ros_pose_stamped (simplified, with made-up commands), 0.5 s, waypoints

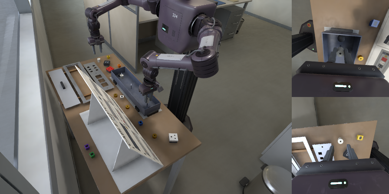R 416 -473 92, -1 0 -100, -100 0 1, 42. L 362 154 73, 0 0 -100, 100 1 0, 23. Base. Camera 841 774 830, -43 -58 -69, -83 55 6
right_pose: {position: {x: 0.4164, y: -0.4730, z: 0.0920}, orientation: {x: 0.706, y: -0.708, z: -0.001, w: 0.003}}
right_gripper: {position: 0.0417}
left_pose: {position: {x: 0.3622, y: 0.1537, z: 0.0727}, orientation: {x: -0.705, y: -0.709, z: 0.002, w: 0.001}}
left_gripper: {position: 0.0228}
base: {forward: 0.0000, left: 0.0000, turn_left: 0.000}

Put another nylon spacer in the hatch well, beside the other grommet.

right_pose: {position: {x: 0.4162, y: -0.4727, z: 0.0922}, orientation: {x: 0.706, y: -0.708, z: -0.001, w: 0.003}}
left_pose: {position: {x: 0.3624, y: 0.1539, z: 0.0593}, orientation: {x: -0.705, y: -0.709, z: 0.001, w: 0.000}}
left_gripper: {position: 0.0000}
base: {forward: 0.0001, left: 0.0000, turn_left: 0.000}
